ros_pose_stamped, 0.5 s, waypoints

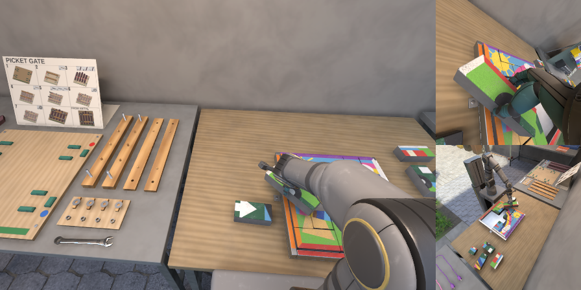R 416 -49 92, 0 0 -100, 69 -72 0, 52, tips 13 7 105, 18 71 105, 3 72 105. Base. Camera 21 164 669, 70 5 -71, 7 -100 0
pose: {position: {x: 0.4160, y: -0.0492, z: 0.0920}, orientation: {x: 0.928, y: 0.372, z: 0.000, w: 0.001}}
gripper: {position: 0.0520}
thumb: {thumb_x: 0.0125, thumb_y: 0.0069, thumb_z: 0.1050}
index: {index_x: 0.0179, index_y: 0.0712, index_z: 0.1054}
middle: {middle_x: 0.0030, middle_y: 0.0718, middle_z: 0.1053}
base: {forward: 0.0000, left: 0.0000, turn_left: 0.000}

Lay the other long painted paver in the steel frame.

pose: {position: {x: 0.3823, y: -0.1417, z: 0.0920}, orientation: {x: 1.000, y: -0.005, z: 0.001, w: 0.002}}
gripper: {position: 0.0372}
thumb: {thumb_x: 0.0157, thumb_y: 0.0474, thumb_z: 0.0935}
index: {index_x: 0.0174, index_y: 0.0430, index_z: 0.0993}
middle: {middle_x: 0.0033, middle_y: 0.0560, middle_z: 0.1019}
